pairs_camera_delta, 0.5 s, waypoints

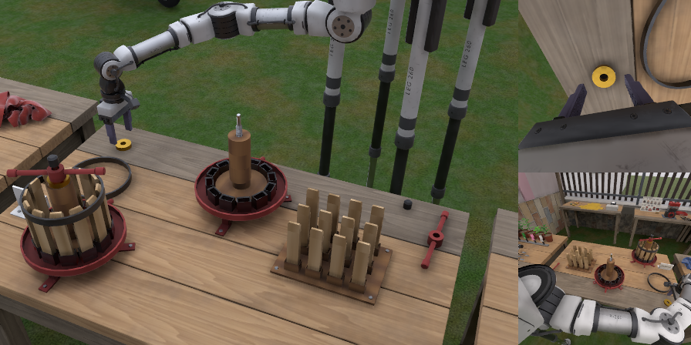R -415 -118 1713, 1 79 62, -40 57 -72, 70. Base. Camera 1016, -1 -78 -62

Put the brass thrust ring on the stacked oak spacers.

position x=+1 y=+28 z=+23 | base forward=+0 left=+0 turn_left=+0.0
